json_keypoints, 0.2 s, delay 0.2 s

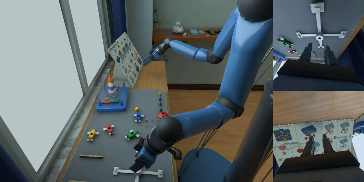R 647 -237 968, 68 33 -66, -44 90 0, 30. L 326 499 948, 46 7 -88, -13 99 0, 43. Base. Camera 132 819 1502, 41 -73 -55, -88 -47 -4
{"right": {"points": [565.7, -276.6, 1046.9, 657.7, -258.8, 967.9, 635.7, -214.4, 967.9]}, "left": {"points": [270.6, 490.9, 1054.1, 322.1, 530.0, 948.2, 330.6, 467.5, 948.0]}, "base": [0.0, 0.0, 0.000]}

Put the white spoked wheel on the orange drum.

{"right": {"points": [565.8, -276.7, 1046.8, 657.9, -258.9, 967.8, 635.8, -214.5, 967.8]}, "left": {"points": [270.5, 490.9, 1047.3, 322.1, 530.0, 941.4, 330.6, 467.4, 941.3]}, "base": [0.0, -0.2, 0.000]}
